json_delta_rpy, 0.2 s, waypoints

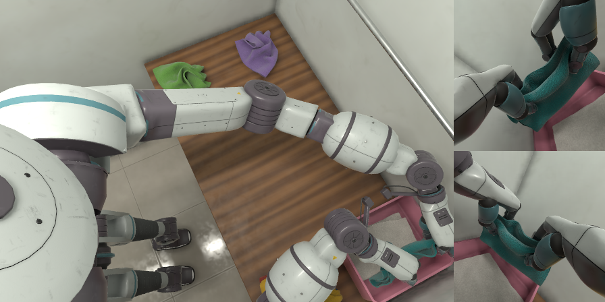R 766 -136 203, 38 -21 -90, 63 -66 42, 4, tips 18 44 153, 29 69 155, 5 67 155. L 890 -93 200, 30 -34 -89, -17 90 -41, 1, tips 26 -44 153, 25 -67 155, 7 -64 154. Base. Camera 302 -67 1148, 4 33 -94, 99 -13 0

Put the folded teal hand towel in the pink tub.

{"right": {"position": {"x": 4.2, "y": -8.4, "z": -8.7}, "rotation": {"roll": 0.1, "pitch": 1.0, "yaw": -1.0}, "grip": 0.00, "thumb": {"thumb_x": 7.0, "thumb_y": 33.1, "thumb_z": -13.3}, "index": {"index_x": -0.1, "index_y": -23.0, "index_z": -10.3}, "middle": {"middle_x": 1.6, "middle_y": -13.1, "middle_z": -6.5}}, "left": {"position": {"x": 9.2, "y": -7.9, "z": -3.9}, "rotation": {"roll": 1.0, "pitch": -0.1, "yaw": -1.0}, "grip": 0.00, "thumb": {"thumb_x": -0.5, "thumb_y": -32.6, "thumb_z": -13.6}, "index": {"index_x": 3.7, "index_y": 22.6, "index_z": -9.3}, "middle": {"middle_x": -0.2, "middle_y": 9.1, "middle_z": -5.1}}, "base": {"forward": -0.3, "left": 0.1, "turn_left": 0.0}}
